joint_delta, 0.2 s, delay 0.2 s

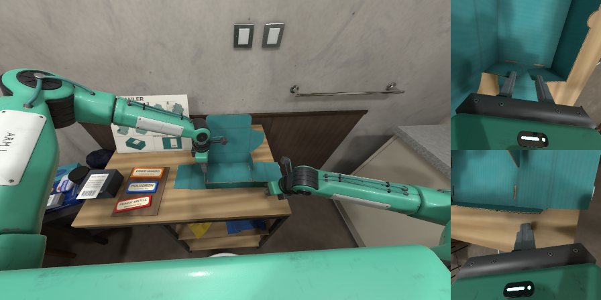R joints 46 64 -77 133 47 -60 61, 421 -200 46, 30 31 -90, 24 -94 -24, 0. L joints 101 20 -124 99 99 -60 -19, 544 66 82, -3 0 -100, -100 5 3, 40. Torso joints 657. Base. Camera 127 -6 647, 67 -4 -74, -5 -100 0

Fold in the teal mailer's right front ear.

R502494500493504499497500 L483496495485498507491503 T499
